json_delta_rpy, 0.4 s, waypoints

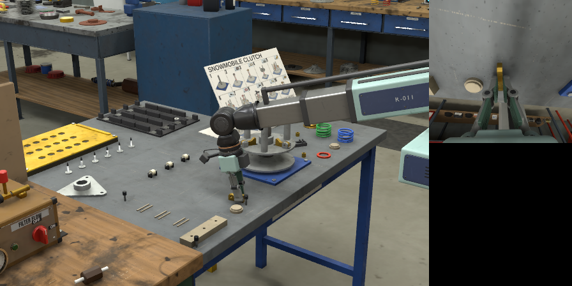R 598 258 20, -20 -4 -98, 20 -98 0, 8. Base. Camera -333 1516 795, 59 -72 -36, -78 -62 -2

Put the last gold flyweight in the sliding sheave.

{"arm": {"position": {"x": 9.7, "y": -18.9, "z": 141.3}, "rotation": {"roll": 0.3, "pitch": 0.0, "yaw": -4.6}, "grip": 0.00}, "base": {"forward": 0.0, "left": 0.2, "turn_left": 0.0}}
